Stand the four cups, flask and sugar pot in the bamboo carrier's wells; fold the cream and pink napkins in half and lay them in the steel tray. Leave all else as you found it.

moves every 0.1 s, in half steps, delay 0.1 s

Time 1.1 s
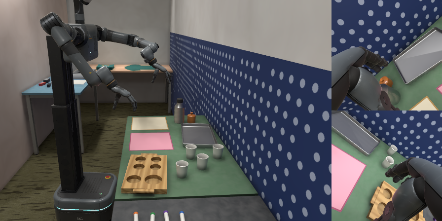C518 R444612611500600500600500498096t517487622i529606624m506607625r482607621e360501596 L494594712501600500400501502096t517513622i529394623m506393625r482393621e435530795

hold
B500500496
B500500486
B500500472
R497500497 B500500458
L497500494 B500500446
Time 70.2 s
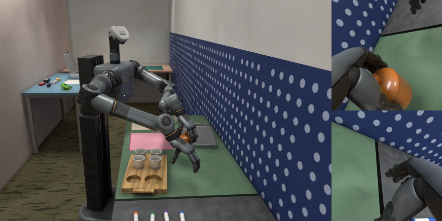C518 R522651520500600500590500457096t517487622i529606623m506607625r482607621e417576535 L530647578500600500424500565059t517494624i527418625m506419625r486457557e504601688

L497498500501500499500 B500500421
B500500420
B500500422
R499498501 B500500426
B500500431
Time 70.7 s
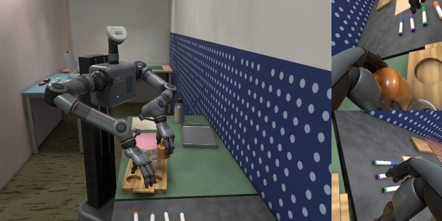C518 R475652493500600500574500433096t517487622i529606623m506607625r482607621e379576539 L499647547500600500446500584059t517494624i527418625m506419625r486457557e506601660

B500500436
B500500444
R501500501 L501498501 B500500453
B500500464
R504498501 B500500475
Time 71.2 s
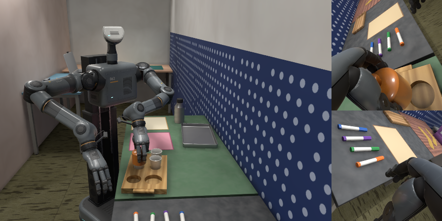C518 R436652484500600500558500418096t517487622i529606623m506607625r482607621e351576549 L471647531501600500465500594059t517494624i527418625m506419625r486457557e502601638

L504498501 B500500487
R506498503 L506498503
hold
hold
hold
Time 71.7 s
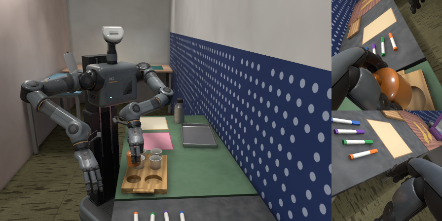C518 R431651483500600500555500416096t517487622i529606623m506607625r482607621e345577552 L467647529500600500468500595059t517494624i527418625m506419625r486457557e501601634

Lt501475498
hold
R500500500
hold
hold
L499510499
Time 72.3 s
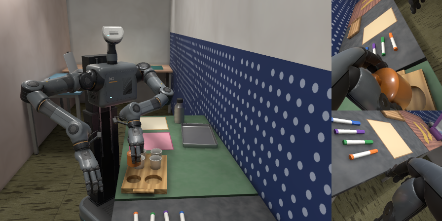C518 R431651483500600500555500417096t517487622i529606623m506607625r482607621e345577552 L467647529500600500468500595059t517494624i527418625m506419625r486457557e501601634

L497522497
L496536496
L497544497
L499550499
L500550500
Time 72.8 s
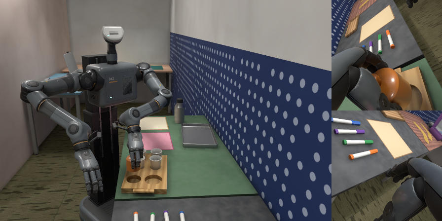C518 R431651483500600500555500417096t517487622i529606623m506607625r482607621e345577552 L467654528500600500468500595059t517494624i527418625m506419625r486457557e499604634

L499540501
L500528503
L501514501
hold
hold
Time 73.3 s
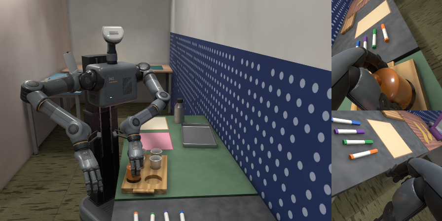C518 R431651483500600500555500417096t517487622i529606623m506607625r482607621e345577552 L467664528500600500468500595059t517494624i527418625m506419625r486457557e496608635

hold
L500500500
L500504500
L500506500
L500508500
L500508500
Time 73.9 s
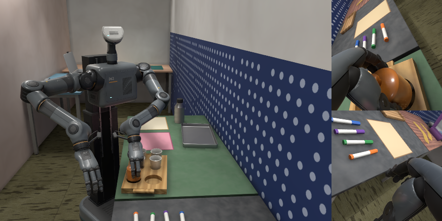C518 R431651483500600500555500417096t517487622i529606623m506607625r482607621e345577552 L467666528500600500468500595059t517494624i527418625m506419625r486457557e496608635

L499508501
L499508501
L500510500
L500510500
L500508500
